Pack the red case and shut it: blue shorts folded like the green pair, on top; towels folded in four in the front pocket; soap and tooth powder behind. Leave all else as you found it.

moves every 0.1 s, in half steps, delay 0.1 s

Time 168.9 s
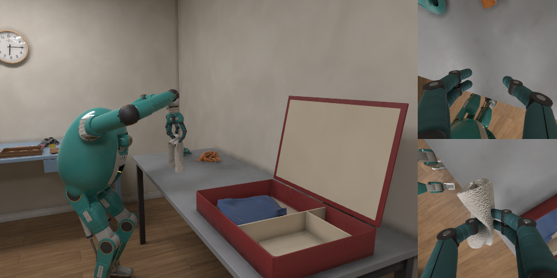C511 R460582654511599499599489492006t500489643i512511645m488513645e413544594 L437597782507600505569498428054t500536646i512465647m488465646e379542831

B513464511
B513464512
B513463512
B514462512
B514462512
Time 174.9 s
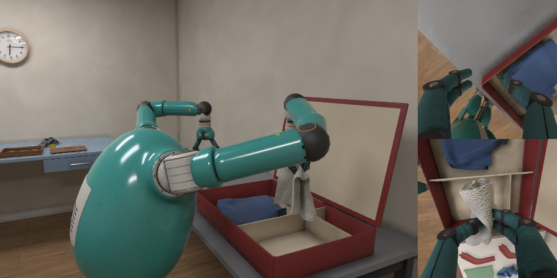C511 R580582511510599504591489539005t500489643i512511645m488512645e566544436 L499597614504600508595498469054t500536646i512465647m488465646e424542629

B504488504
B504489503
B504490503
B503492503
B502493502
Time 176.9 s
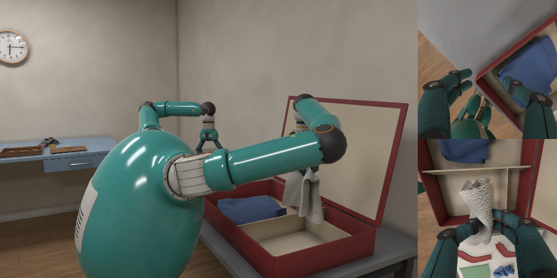C511 R586582507510599505591489541005t500489643i512511645m488512645e573544432 L502597608504600508596498471054t500536646i512465647m488465646e428542623

hold
hold
hold
hold
hold
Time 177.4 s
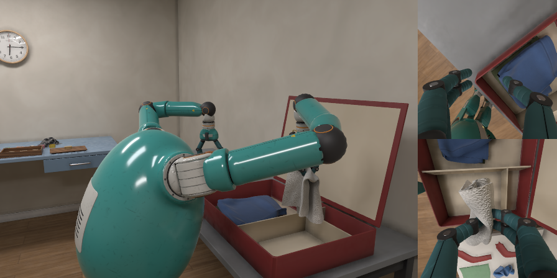C511 R586582507510599505591489541005t500489643i512511645m488512645e573544432 L502597608504600508596498471054t500536646i512465647m488465646e428542623

hold
hold
hold
hold
R502504501
R508530502501498498500
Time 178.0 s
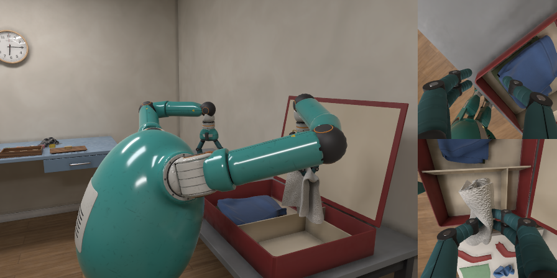C511 R586582507510599505591489541005t500489643i512511645m488512645e573544432 L502597608504600508596498471054t500536646i512465647m488465646e428542623

R516558504503498495500
R522572506503500495500
R522572506503500495500
R519572506503498495500
R519572506504498493500
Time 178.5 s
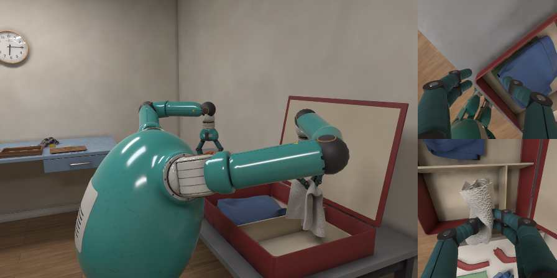C511 R591598509514599507590484541005t500489643i512511645m488512645e575553431 L503597608504600508596498471054t500536646i512465647m488465646e428542623

R522572506504498493500i500483493
R520568505502498492500e503524499
R511550501502498492500
R498532499505500491500m500482492
R495526497505500491500
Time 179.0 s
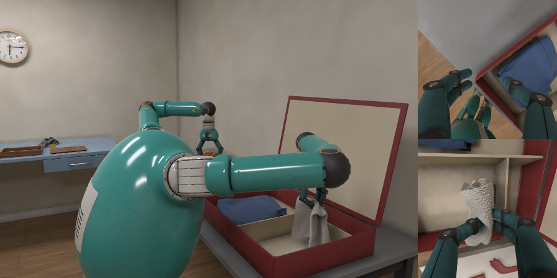C511 R595615510520597509588478542005t500489643i512511645m488512645e575559429 L503597609504600508596498471054t500536646i512465647m488465646e428542623

R493522496504500493500t500520489
R482518492504500493500
R471512486504500493500
R466508483503498495500
R466508483503498495500
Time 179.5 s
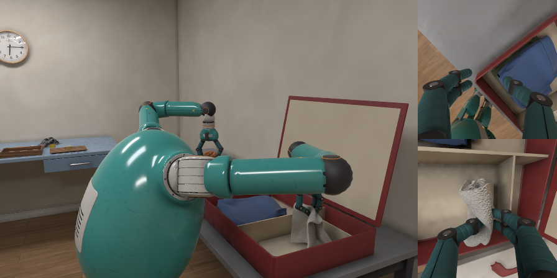C511 R590620508527595513586470540005t500490642i512512645m488512646e575561424 L503597608504600508596498471054t500536646i512465647m488465646e428542623

R467508486503500495500
R465510485502500497500
R465518485500500496500
R466526483
R468528484501500498500
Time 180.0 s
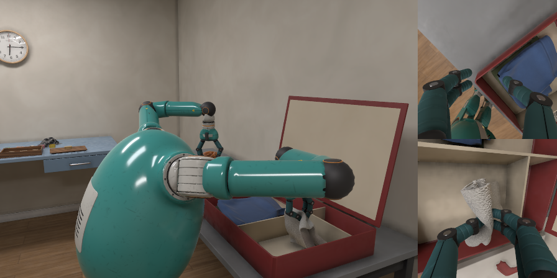C511 R581623504532594515585465540005t500490642i512512645m488512646e574563421 L502597608504600508596498471054t500536646i512465647m488465646e428542623

R468528484501500498500
R466528483502500497500
R465530485e499510495
R465536485
R463540484
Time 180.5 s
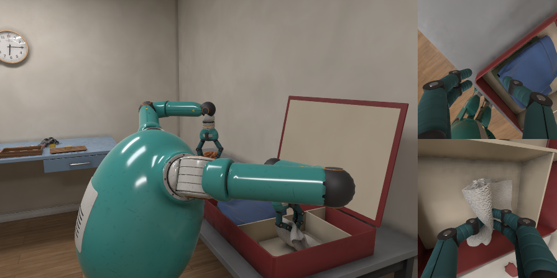C511 R572631499534593516584463539005t500490642i512512645m488512646e573567419 L502597608504600508596498471054t500536646i512465647m488465646e428542623

R463546481
R466544483
R471538486
R475532488498498503500
R478530490497500505500
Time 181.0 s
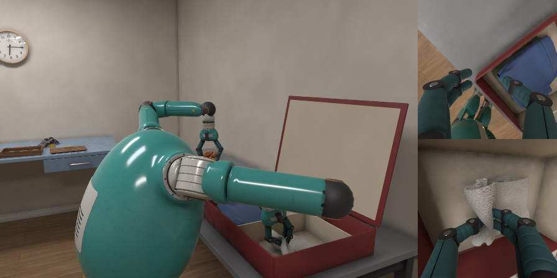C511 R563643495533593516584463539005t500490642i512512645m488512646e573575418 L502597608504600508596498471054t500536646i512465647m488465646e428542623

R482526492498500503500
R488516493
hold
hold
hold
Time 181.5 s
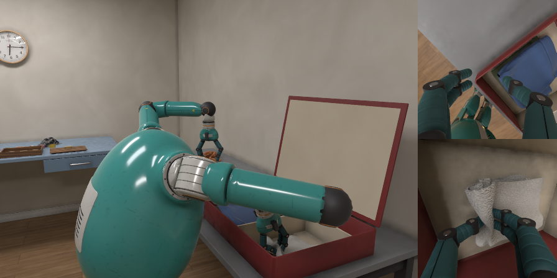C511 R560647494531594515585465540005t500490642i512512645m488512646e573577418 L502597608504600508596498471054t500536646i512465647m488465646e428542623

R500500500498500503500t500519490m500482492
R500500500497500505500t500518491i500484493m500483492
R500500500496500507500t500513495i500489496m500488495
R500500500496500507500t500501500i500499499m500499499
R500500500498500508500t500489503i500509501m500508501
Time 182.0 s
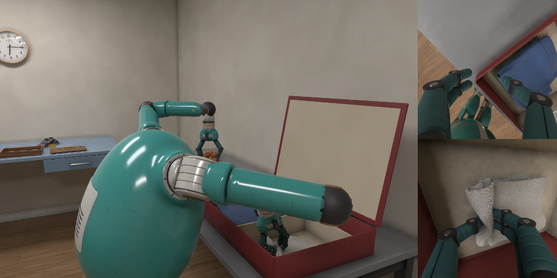C511 R560647493527596512587471540007t500488644i512513646m488513646e573577418 L502597608504600508596498471054t500536646i512465647m488465646e428542623

R500500500499500506500t500491502i500506501m500506501
R500500500497500505500t500484501i500513500m500513500
R500500500497500505500t500493500i500505500m500505500
R500500500496500507500t500491500i500509500m500508500
R500500500496500507500t500497500i500504500m500504500
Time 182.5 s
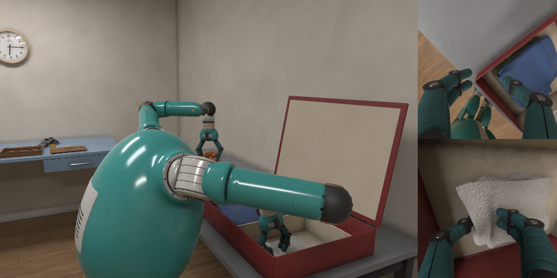C511 R560647493521597510588477541035t500473646i512525646m488525647e573576418 L502597608504600508596498471054t500536646i512465647m488465646e428542623

R500500500497500505500t500495500i500507500m500507500
R500500500499500506500i500504500m500504500e502490504
R500498500498500508500t500495500i500506500m500506500e502490504
R500498500496500507500i500504500m500504500
R500498500497500505500t500494500i500506500m500506500
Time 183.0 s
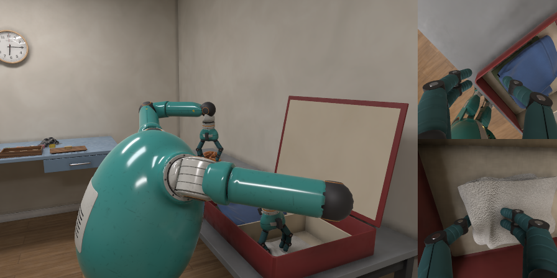C511 R559647493515599507589483542049t500466646i512533647m488533647e574574419 L502597608504600508596498471054t500536646i512465647m488465646e428542623

R498498499497500505500t500496500i500504500m500504500
R498480499497500505500t500497500i500504500m500504500
R497462498497500505500t500498500i500503500m500503500
R496454500t500498500
R494454499498500503500t500498500i500502500m500502500
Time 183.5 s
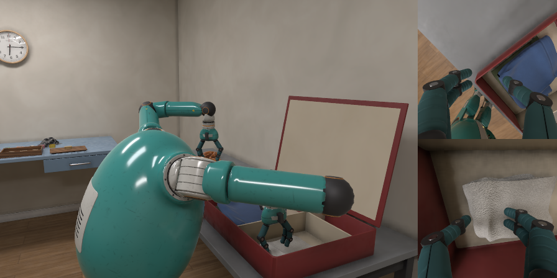C511 R559640493511599505590488542059t500461646i512538646m488538647e574570419 L502597608504600508596498471054t500536646i512465647m488465646e428542623

R495454497497500505500
R498452499499500506500
R507442504
R517428507e497454498
R520422509
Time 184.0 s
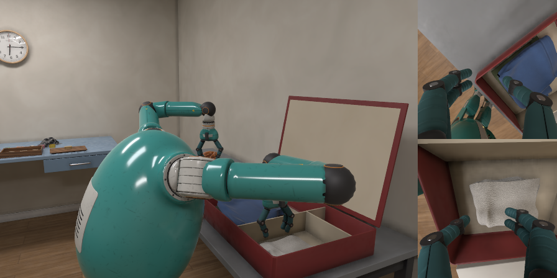C511 R559625493508600504590491542061t500460646i512539646m488539647e573561418 L503597608504600508596498471054t500536646i512465647m488465646e428542623

R520420509
R519422511
R517422510
R518422508
R518426508
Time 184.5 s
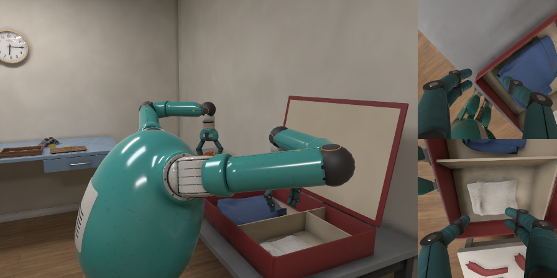C511 R564604496508600504590491542061t500460646i512539646m488539647e572551419 L503597608504600508596498471054t500536646i512465647m488465646e428542623

R513454505
hold
R500500500
hold
R500500500500498500500
R500504500498486499500
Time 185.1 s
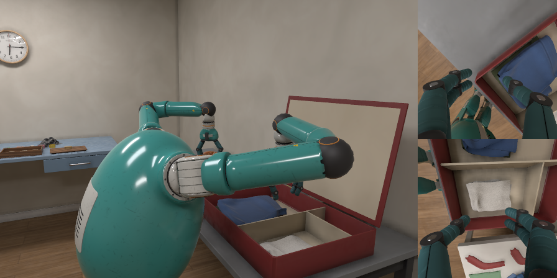C511 R566598496508600504590491542061t500460646i512539646m488539647e572549420 L503597608504600508596498471054t500536646i512465647m488465646e428542623

R498508499497472498500
R497510498498466496500
R497510498498466496500e499500502
R498510499497466498500
R497510501497464498500
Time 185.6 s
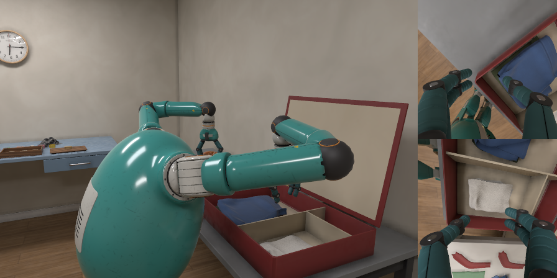C511 R565600496509600503576491565061t500460646i512539646m488539647e572550420 L502597608504600508596498471054t500536646i512465647m488465646e428542623

R496512500497466498500
R497508498497466498500t500501500i500499500m500499500
R498508499497466498500
R498510499498466496500
R497510498499466497500
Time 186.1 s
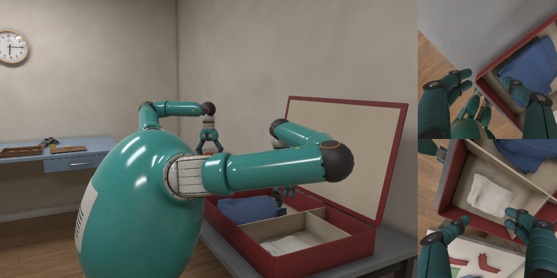C511 R565602496510599503551492586060t500461646i512538646m488538647e572552420 L502597608504600508596498471054t500536646i512465647m488465646e428542623

R497510498498466499500
R498510499497466498500
R498510499497464498500
R497508498497464498500
R497508498498466496500t500501500i500499500m500499500
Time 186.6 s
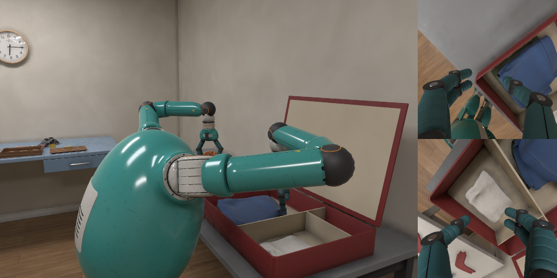C511 R564605495511599504520494598060t500461646i512538647m488538647e573554419 L502597608504600508596498471054t500536646i512465647m488465646e428542623

R497510498498466496500
R498510499497466498500e499498497
R498510499497466498500
R496510500497466498500
R497510498497466498500
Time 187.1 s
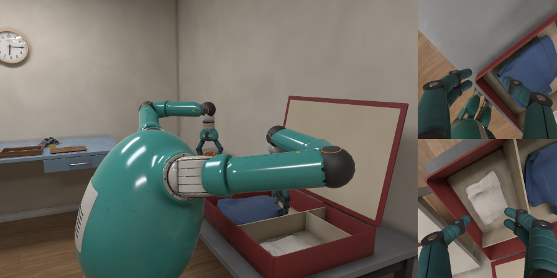C511 R563608495512599505488497599059t500462646i512538647m488538647e573555419 L502597608504600508596498471054t500536646i512465647m488465646e428542623

R498510499498466496500
R498510499498466496500
R497510498497466498500
R497510498497466498500
R497510498497466498500t500501500m500499500
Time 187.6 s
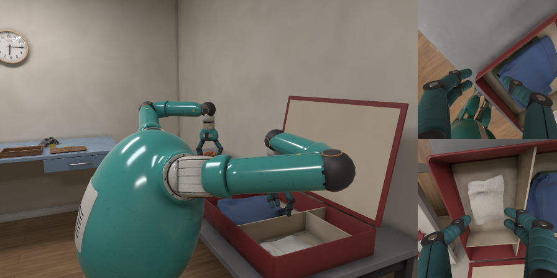C511 R562610495513599506457500590059t500462646i512538647m488537647e573556418 L502597608504600508596498471054t500536646i512465647m488465646e428542623

R497510498495468497500i500499500
R497512498495468497500
R495512497495466497500
R495512497497466498500
R496512500497466498500
